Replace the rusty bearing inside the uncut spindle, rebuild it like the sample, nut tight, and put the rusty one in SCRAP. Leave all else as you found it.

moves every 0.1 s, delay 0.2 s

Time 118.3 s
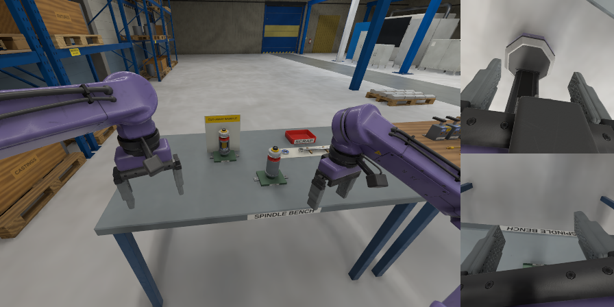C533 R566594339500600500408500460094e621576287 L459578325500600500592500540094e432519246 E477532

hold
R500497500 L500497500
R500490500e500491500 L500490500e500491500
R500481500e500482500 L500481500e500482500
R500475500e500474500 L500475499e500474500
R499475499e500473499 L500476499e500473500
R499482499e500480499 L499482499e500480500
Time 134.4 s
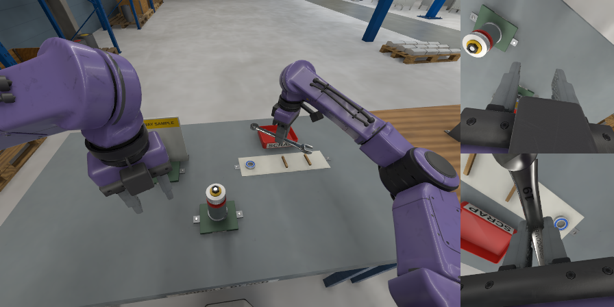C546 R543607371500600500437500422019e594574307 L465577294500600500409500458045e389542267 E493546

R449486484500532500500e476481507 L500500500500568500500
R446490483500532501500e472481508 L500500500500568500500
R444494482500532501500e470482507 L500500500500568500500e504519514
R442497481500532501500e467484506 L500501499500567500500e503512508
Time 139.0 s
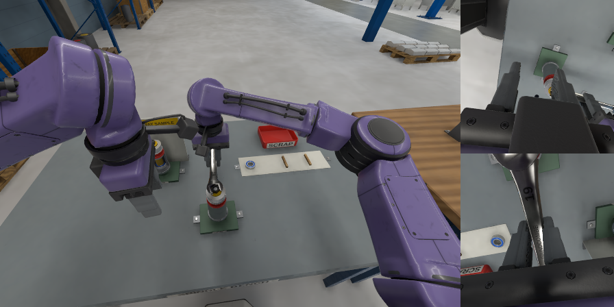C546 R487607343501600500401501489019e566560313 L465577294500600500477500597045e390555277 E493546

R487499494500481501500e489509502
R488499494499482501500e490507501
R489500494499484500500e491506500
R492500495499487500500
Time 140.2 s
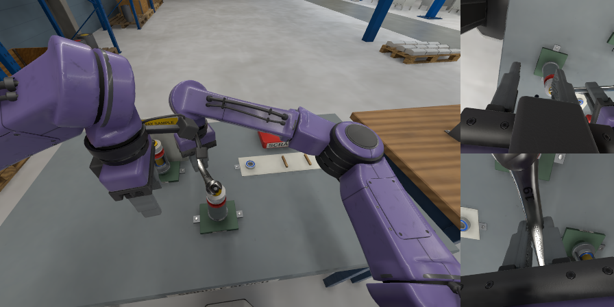C546 R478607340500600500413500451019e558564314 L465577294500600500477500597045e390555277 E493546

R491483516501499500500
R499479515501497500500e488494498
R513482514501493500500
R529490514500489500500
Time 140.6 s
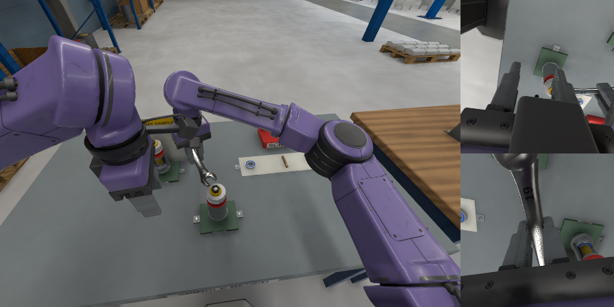C546 R475603345500600500413500452019e552562313 L465577294500600500477500597045e391555277 E493546

R546497517500484500500
R557499519500481500500e545511504
R562499521500479500500e546513502
R564500521500479500500e545517500
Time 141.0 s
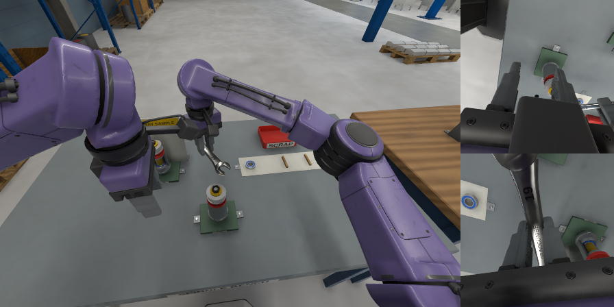C546 R485600350500600500420500440019e557562314 L465577294500600500477500597045e391555277 E493546

R564500521500478499500
R564502521499478499500
R564505521499478499500e539515492 L503501503
R563509521500479500500e534520493 L508503507
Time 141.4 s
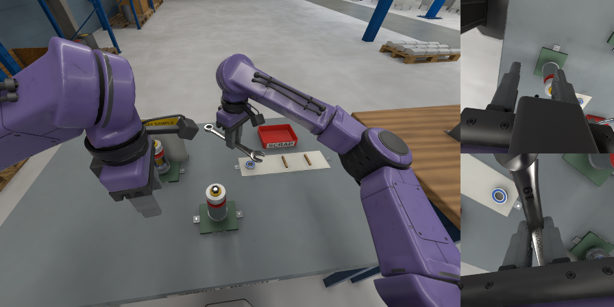C546 R506600358500600500438500422019e572567314 L465577294500600500477500597045e390555277 E493546

R562515521500479500500 L517507515
R561520521500479499500 L525511523
R560525520500480499500 L534515531e530507526
R558529520500480499500 L539517536e535507527
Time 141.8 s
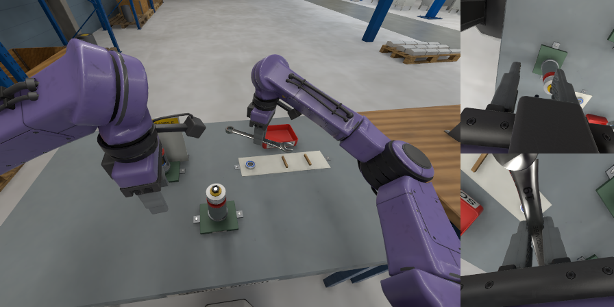C546 R527604365499600500460499408019e585573311 L469579298500600500477500597045e392556279 E493546

R556532519500481500500e522522488 L542519539
R554534518500481500500 L541519538
R554535518501482500500 L536520533
R553535517501482500500 L529520527
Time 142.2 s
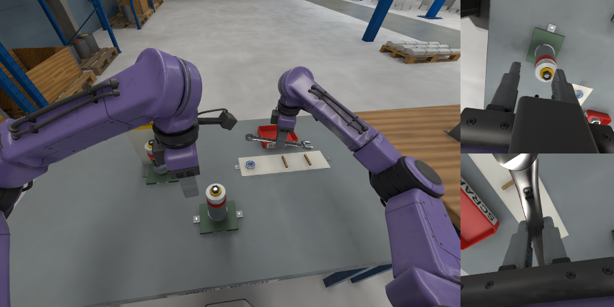C546 R547614372500600499482499402019e593581307 L481584310499600499477500597045e404558288 E493546

R549532516501483499500 L518519517
R542528513500485499500 L509516509
R530520510500489499500 L503510503
R519513507500493500500 L500505500
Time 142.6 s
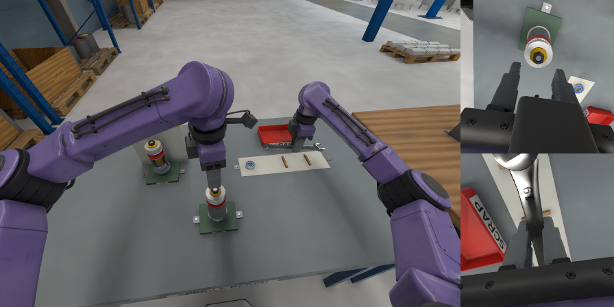C546 R564626378500600500503500400019e599587303 L491591318499600499477500597045e415563294 E493546

R509506503501496500500
R504502501
hold
hold
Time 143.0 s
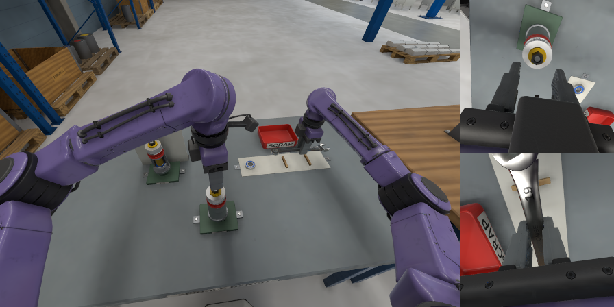C546 R571631380500600500512500401019e600590303 L491593319500600500477500597045e416566295 E493546

R500499500
hold
R500502500 L500502500500500500487
R499506500 L500506499
R499515499 L499513499
R499525500 L499520500500499500500
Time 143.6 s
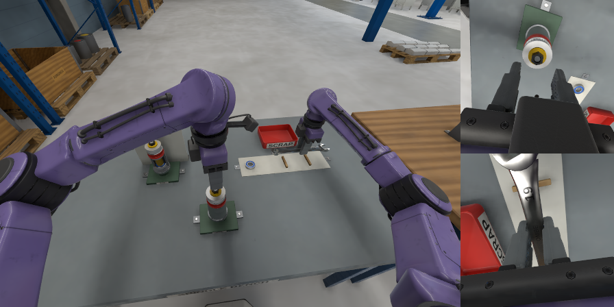C546 R572631380500600500512500401019e600590302 L491593319500600500477500597032e415566295 E493546

R500530499 L499525500
R500528500 L500525500500498500500e499522501
R500521500 L500521500
R500516500 L500516499
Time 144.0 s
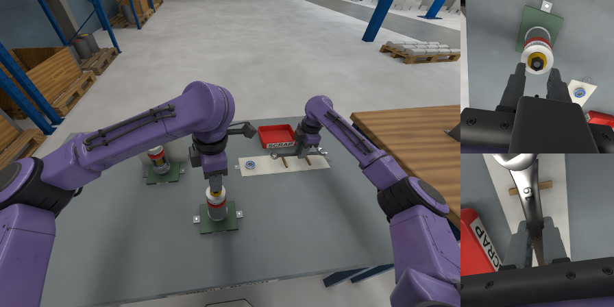C546 R571638380500600500512500401019e600592302 L491599319500600500476500597032e415570295 E493546

R500509500 L499511499
R500505499 L499506499
hold
hold
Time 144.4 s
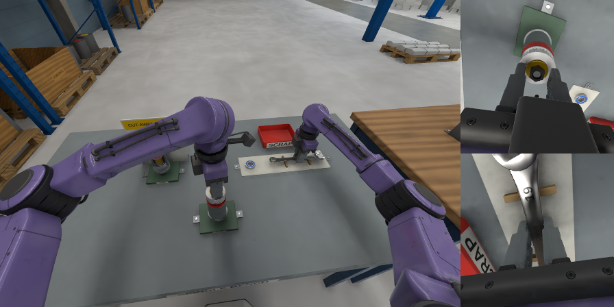C546 R571644380500600500512500401019e600594301 L491605319500600500475500597032e414575295 E493546

hold
L500500500500500500468
hold
hold
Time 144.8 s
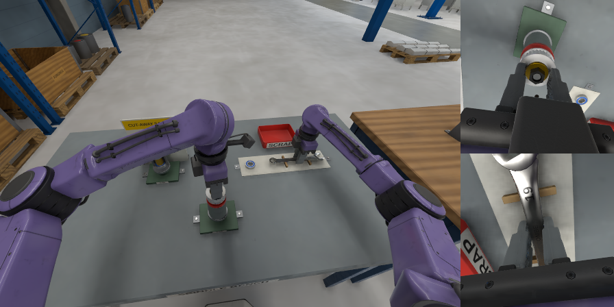C546 R571645380500600500512500401019e600594301 L491606319500600500475500597032e414576295 E493546

hold
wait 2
R500500500500500500521 L500500500500486500500
L500500500500469500500
L500499500500450500500e494479497
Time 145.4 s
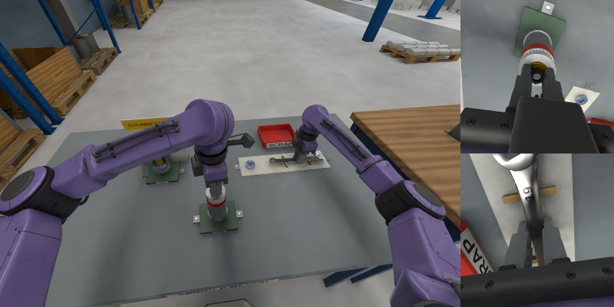C546 R571645380500600500512500401020e600594301 L491606319500600500475500597018e414576296 E493546

L500499500500439500500
L500499500500433500500e494472495
R500499500 L500499500500431500500
R500494500 L500499500500431500500e497471494
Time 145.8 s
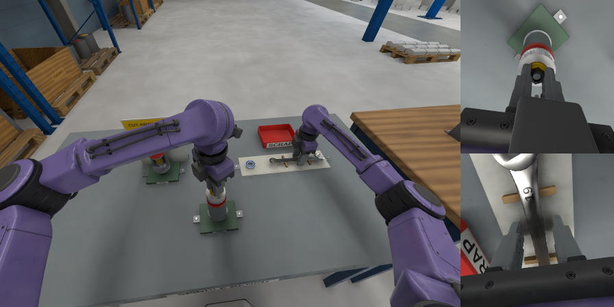C546 R572645380500600500512500401040e600594301 L491605319500600500427500568018e413570295 E493546

R500487500 L500499500500430500500
R500473499500498500500e502492501 L500499500500430500500e499472492
R499461496500496500522e504488501 L500499500500430500500
R496453490500488500500e508486498 L500499500500431500500
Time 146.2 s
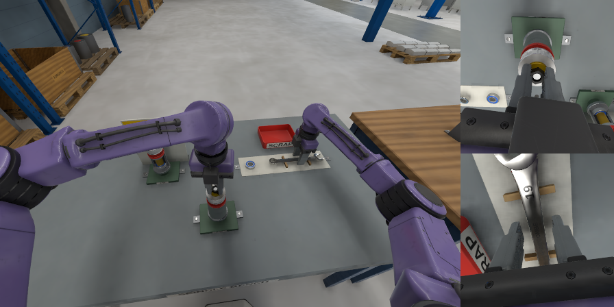C546 R571643380500600500512500401040e600594301 L491606319500600500400500493018e412560293 E493546

R494454483500480500500e512484496 L500499500500431500500
R490459475500469500500e517484491 L500499500500431500500
R489466469500462500500e519483490 L500500500500430500500
R487470465499458500500e519487487 L499500500500430500500
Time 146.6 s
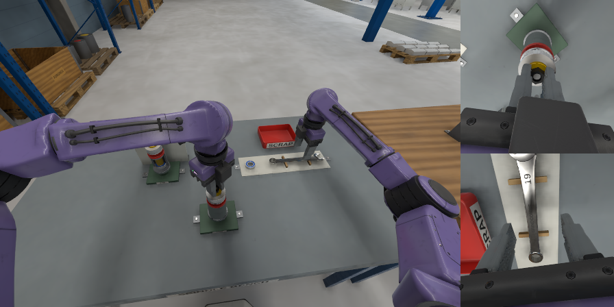C546 R570628377500600501527500404062e602589301 L491606319500600500437500422018e412550290 E493546

R487472463499456500500 L499500500500430500500
R486472463499456500500e516486488 L499500500500430500500e511470485
R485472464499455500500 L499500500500431500500
R486471464499456500500 L499500500500431500500e515472484
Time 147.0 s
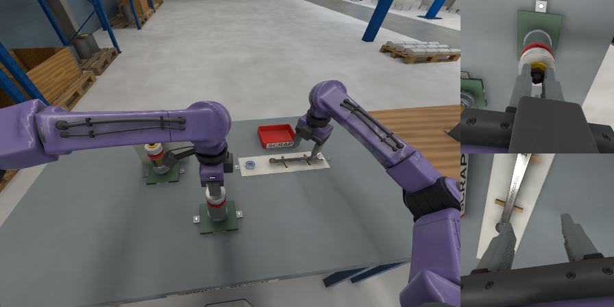C546 R566617365500600501569501427062e609585297 L491606319500600500514500401018e414540286 E493546

R486472464499455500500e511482491 L499500500500431500500
R486472463499456500500e510483491 L499500500500430500500
R486472463499456500500e509482492 L500500499500430500500
R486472464499457500500e508483492 L500500499500430500500e515481487
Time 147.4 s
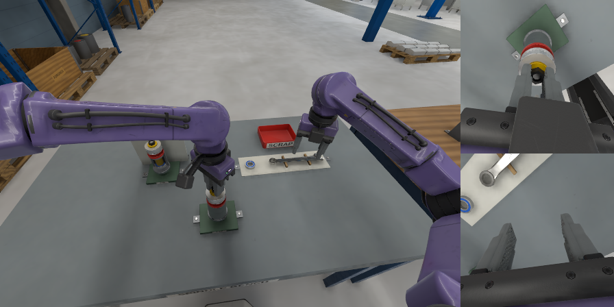C546 R561607353500600501596500471062e613580293 L491605319500600500582500443018e419529280 E493546

R487473466499458500500 L500500499500430500500e524475480
R488477470500463500500e505483493 L500500499500431500500
R490480474499469500500 L500500499500431500500
R494486481499478500500 L500500499500431500500
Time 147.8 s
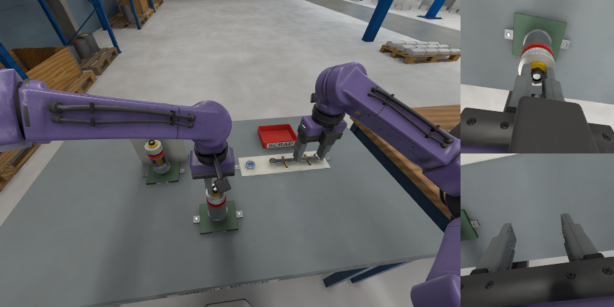C546 R557598341500600500598500521062e617574290 L491606319500600500598500521018e426522274 E493546

R496491488499485500500 L500500499500430500500e532481477
R497496494 L500500500500430500500
R499498497 L500500500500432500500
R499499499500499500500 L500499500500439500500
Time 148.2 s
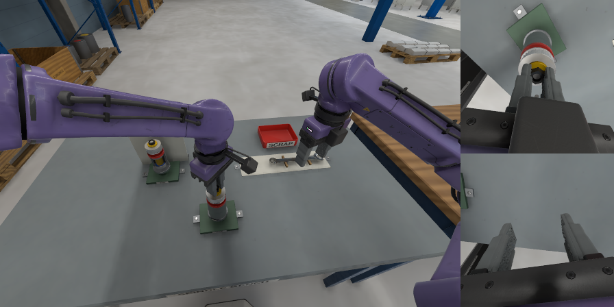C546 R555593335500600500589500545062e617570289 L491605319500600500551500586018e437514266 E493546

R500500500 L500499500500449500500e524494484
L500499500500467500500
L500500500500484500512
hold
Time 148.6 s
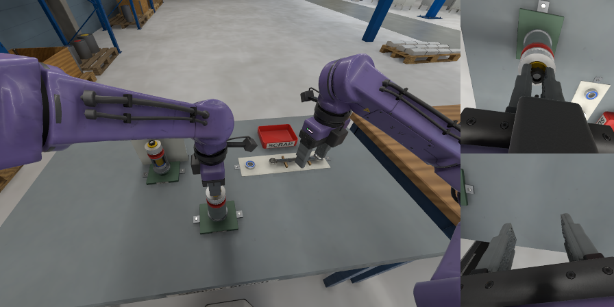C546 R555593334500600500588500547062e617570289 L491606319500600500484500599018e448510259 E493546

hold
L500500500500500500500
L500500500500502500500
L500500500500515500500
L500500499500531500500
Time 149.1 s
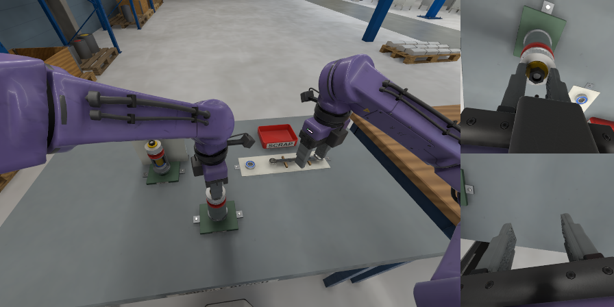C546 R555593334500600500588500547062e617570289 L491606319500600500475500597030e449510258 E493546

L500500499500549500500e475506515
L499500500500560500500
L499500500500567500500
L499500501500569500500e466514523
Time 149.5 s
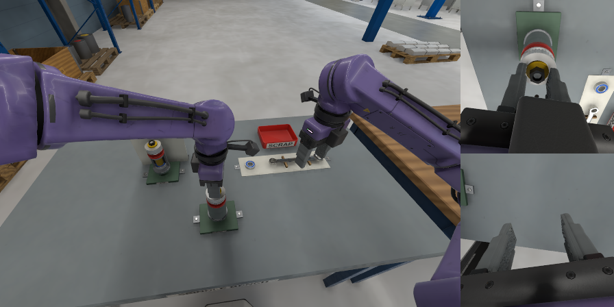C546 R555593334500600500588500547062e617570289 L491605319500600500513500599030e445511260 E493546

L500500500500569500500
L500500500500569500500e467520524
L500500500500569500500
L500500500500570500500
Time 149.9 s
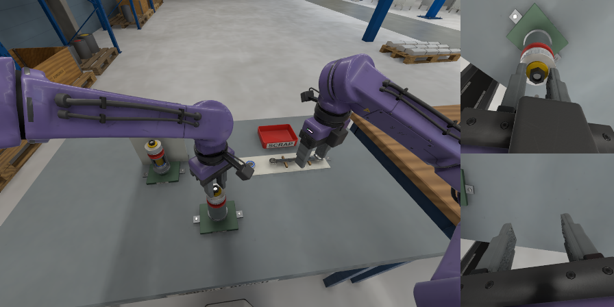C546 R555593334500600500588500547062e617570289 L491605319500600500581500559030e434515268 E493546

L500500500500570500500e475525521
L500500500500569500500
L500500500500569500500e478529521
L500500500500569500500
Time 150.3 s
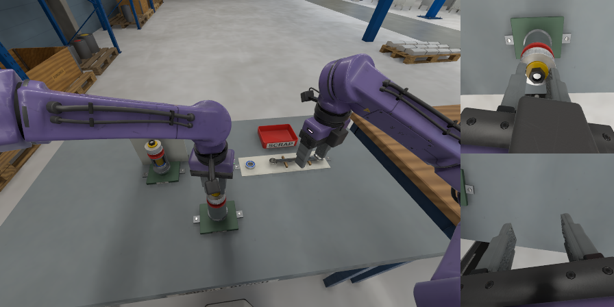C546 R555593334500600500588500547062e617570289 L491605319500600500598500481030e425522275 E493546

L500500499500570500500e483530519
L500500499500570500500
L500500500500569500500e487531516
L500500500500569500500
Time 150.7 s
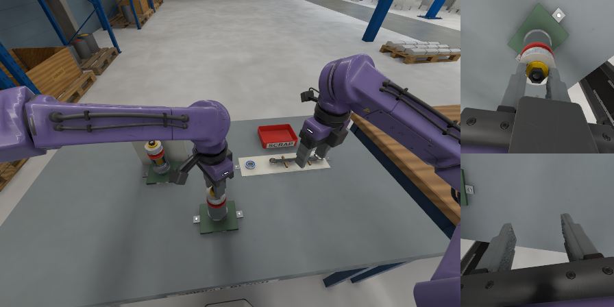C546 R555593334500600500588500547062e617570289 L491605319500600500553500415030e418532281 E493546

L500500500500569500500e491531514
L500500500500570500500
L500500500501570500500e494531513
L500500500501569500500
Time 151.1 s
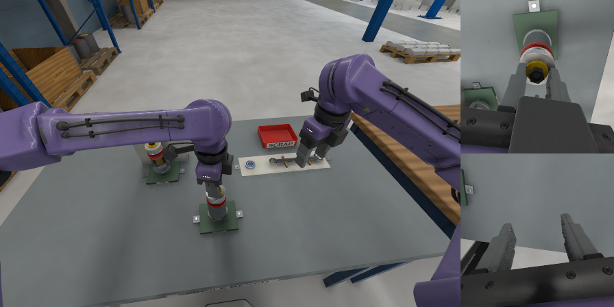C546 R555593334500600500588500547062e617570289 L491605319500600500474500403030e414542286 E493546

L500501500500569500500e495531510
L500501500500569500500
L500501500500570500500e500531509
L500500500501570500500e500531508
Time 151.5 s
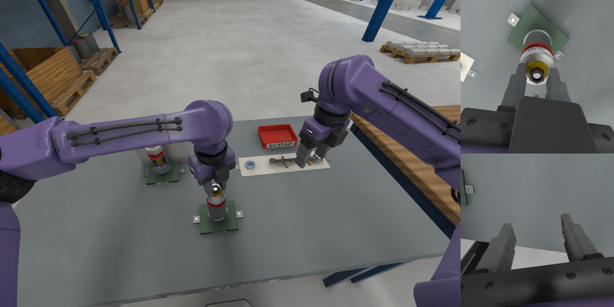C546 R555593334500600500588500547062e617570289 L491605319500600500412500453030e412552290 E493546

L500500499500570500500
L500500499500570500500e504531507
L500500500500569500500
L500500500500568500500e505531505
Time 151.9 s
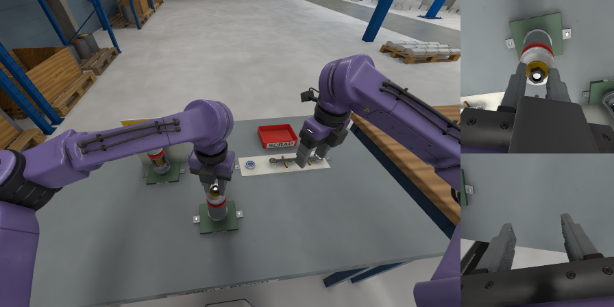C546 R555593334500600500588500547062e617570289 L491605319500600500406500533030e412563293 E493546

L500500500500561500500
L500500500500552500500
L500500500500533500500e503515501
hold
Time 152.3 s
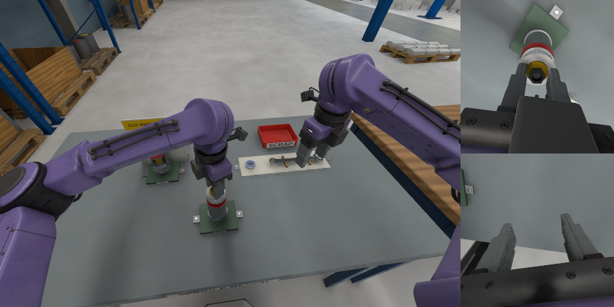C546 R555593334500600500588500547062e617570289 L491605319500600500455500590030e413572295 E493546

hold
hold
hold
L500500500500500500470
hold
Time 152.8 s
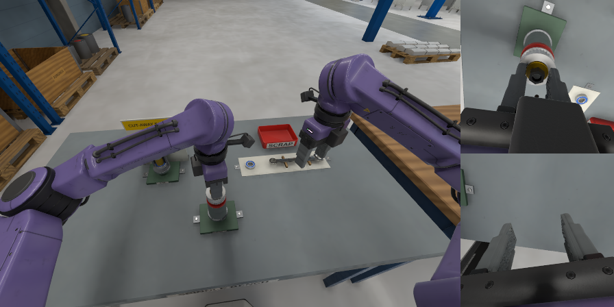C546 R555593334500600500588500547062e617570289 L491605319500600500475500597030e414576296 E493546

hold
hold
L500500500500492500500
L500500500500478500500
L500500500500460500500e496482498
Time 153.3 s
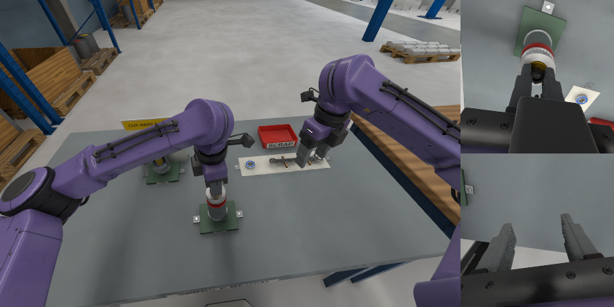C546 R555593334500600500588500547062e617570289 L491605319500600500475500597018e414576296 E493546

L500500500500445500500e495477497
L500500500500436500500
L500500500500432500500e495472495
L500500500500431501500
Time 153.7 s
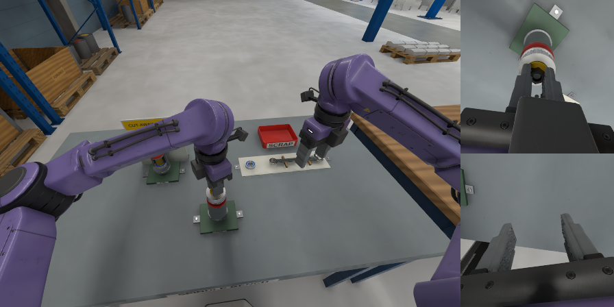C546 R555593334500600500588500547062e618570289 L491605319500600500442500581018e413571295 E493546

L500500500500430500500e497470493
L500500500500430500500
L500500500500430500500e500471492
L500500500500431500500
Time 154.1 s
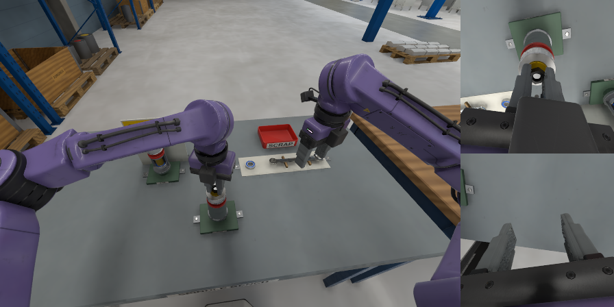C546 R555593334500600500588500547062e618570289 L491605319500600500401500514018e412561293 E493546

L500500500500431500500e503471491
L500500500500431500500
L500500500500430500500e506471489
L500500500499430500500
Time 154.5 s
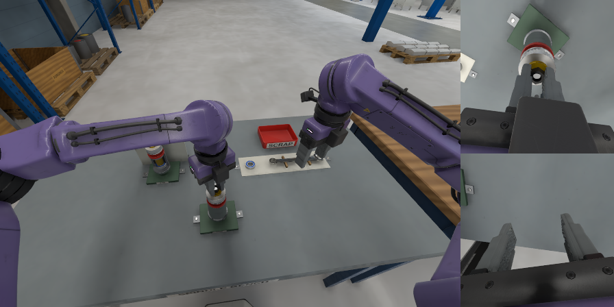C546 R555593334500600500588500547062e617570289 L491605319500600500422501437018e412551290 E493546

L500500500499430500500e508472487
L500500500500430500500
L500500500500430500500e511472486
L500500500500430500500
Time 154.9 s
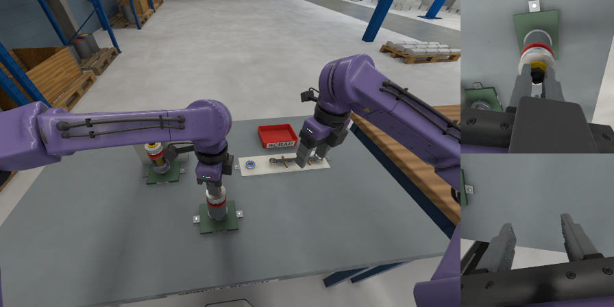C546 R555593334500600500588500547062e617570289 L491605319500600500494500400018e414540286 E493546

L500500500499431500500e514473485
L500500500500431500500
L500500500500431500500e518474482
L500500500500430500500
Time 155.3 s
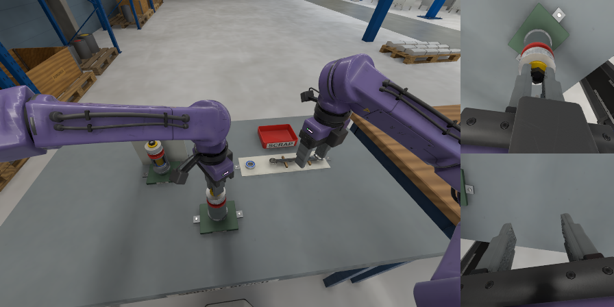C546 R555593334500600500588500547062e617570289 L491605319500600500569500427018e419530281 E493546

L500500500500430500500e522477480
L500500500500430500500
L500500500500431500500
L500500500500431500500e528480478
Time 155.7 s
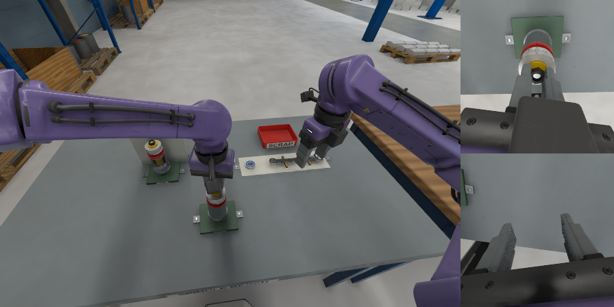C546 R555593334500600500588500547062e617570289 L491605319500600500600500501018e426521274 E493546

L500500500500431500500
L500500500500430500500
L500500500500430500500e533487477
L500500500500435500500
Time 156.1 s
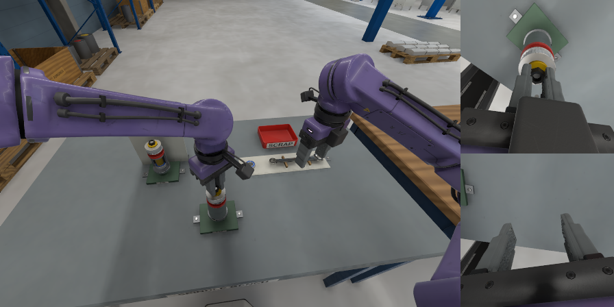C546 R555593334500600500588500547062e617570289 L491605319500600500568500574018e435514267 E493546

L500500500500443500500
L500500500500458500500
L500500500500476500500
L500500500500490500512
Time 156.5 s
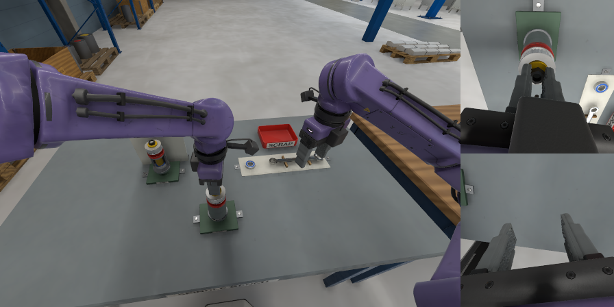C546 R555593334500600500588500547062e617570289 L491605319500600500497500600018e446510259 E493546

hold
hold
hold
L500499500500509500500e493500504
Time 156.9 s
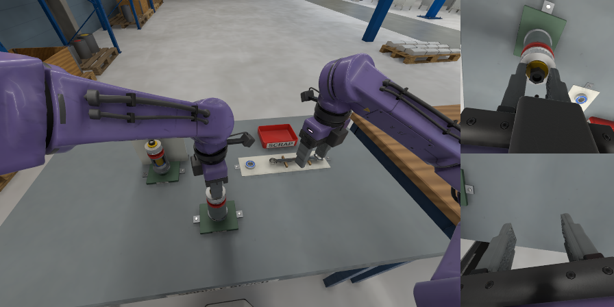C546 R555593334500600500588500547062e617570289 L491605319500600500475500597030e450510257 E493546

L500499500500523500500
L500500500500540500500
L499501500500555500500e472507518
L499500500500564500500
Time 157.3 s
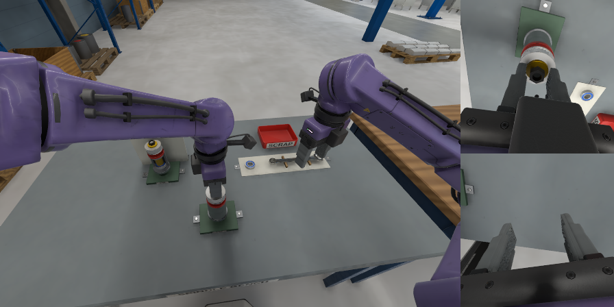C546 R555593334500600500588500547062e617570289 L491605319500600500489500599030e448510258 E493546

L499500500500568500500e465513523
L500500500500569500500
L500500500500570500500e467519524
L500500500500570500500
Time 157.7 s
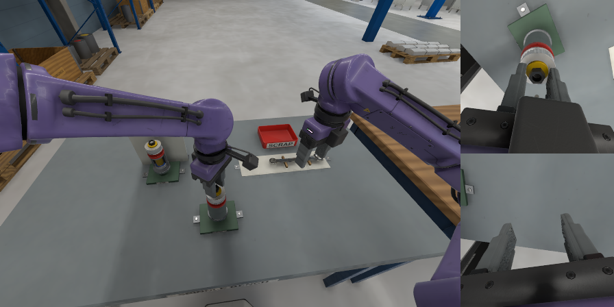C546 R555593334500600500588500547062e617570289 L491605319500600500559500581030e438513265 E493546

L500500500500569500500e470523523
L500500500500569500500
L500500500500569500500
L500500500500570500500e478527520
